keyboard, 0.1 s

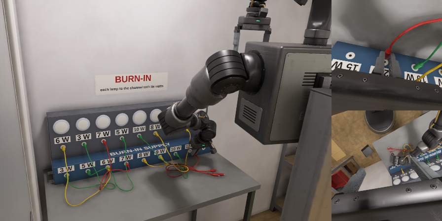R 330 78 1016, 0 100 0, -97 0 -23, 110. L 191 663 1269, -23 86 45, -89 -1 -45, 11. Base. Camera 712, 2 32 95, 100 -5 0

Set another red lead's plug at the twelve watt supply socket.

L> a4 w6 x11
